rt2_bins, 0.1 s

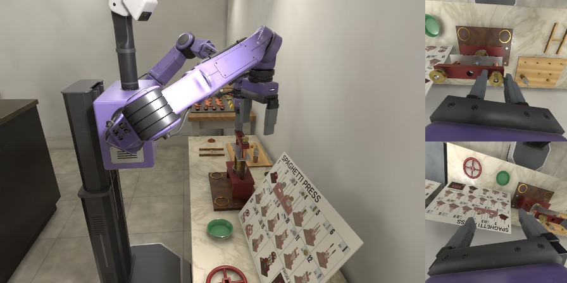R 438 -312 411, 0 0 -100, -41 91 0, 94. L 466 17 280, 0 0 -100, 16 99 0, 38. Base. Camera 229 -991 673, 12 90 -41, 99 -12 1

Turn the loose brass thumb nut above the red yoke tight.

0 128 128 128 128 128 128 0 128 128 127 128 128 169 152 128 128 128
